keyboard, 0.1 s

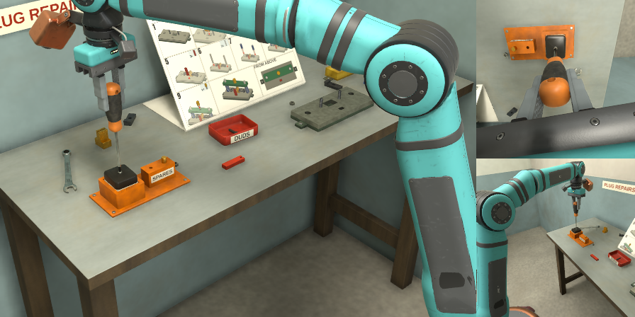R -240 570 1099, 0 100 0, -62 0 -78, 30. Base. Camera 801, 0 54 84, 100 0 0

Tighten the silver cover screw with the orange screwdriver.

> e3 x9
